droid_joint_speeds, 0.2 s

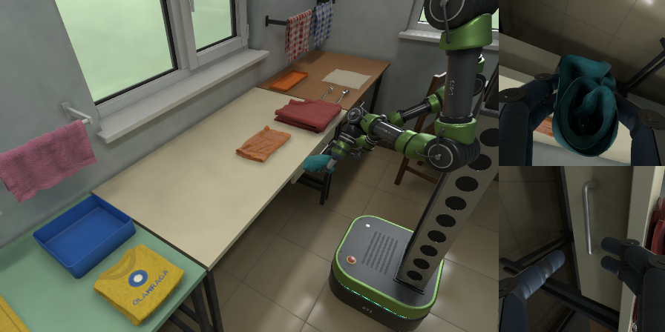R joints -33 -23 84 -13 -47 41, 376 -131 99, 85 -1 -53, 53 0 85, 39, tips 0 -28 145, 12 29 146, -12 28 146. L joints -28 -24 110 -38 -95 -38, 350 186 208, 42 0 -91, -25 96 -12, 24, tips 0 21 146, 12 -20 147, -12 -20 147. Torso joints 708. Base. Camera 42 1145 979, 46 -64 -62, -82 -57 -3

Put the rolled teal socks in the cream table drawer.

[0.00, 0.25, -0.68, -0.75, 0.74, 0.66, 0.69, 0.000, -0.008, 0.005, 0.000, 0.001, 0.005, 0.000, 0.006, 0.005, 0.00, 0.00, 0.00, 0.00, 0.00, 0.00, 0.82, 0.000, 0.000, 0.000, 0.000, 0.000, 0.000, 0.000, 0.000, 0.000, 0.000, 0.000, 0.000, 0.00]
